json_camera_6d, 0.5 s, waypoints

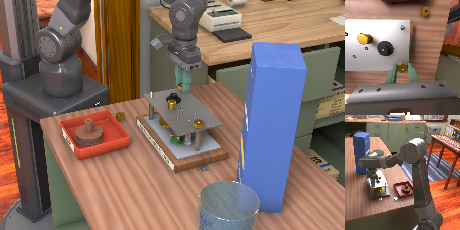R 29 -89 1535, -3 85 52, -51 -46 72, 27. Base. Camera 850, 3 -85 -52
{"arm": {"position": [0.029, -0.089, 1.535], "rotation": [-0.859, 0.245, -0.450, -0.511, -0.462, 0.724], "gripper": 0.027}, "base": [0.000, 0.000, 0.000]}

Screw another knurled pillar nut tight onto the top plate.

{"arm": {"position": [0.029, -0.088, 1.536], "rotation": [-0.785, -0.345, 0.514, 0.619, -0.393, 0.680], "gripper": 0.000}, "base": [0.000, 0.000, 0.000]}
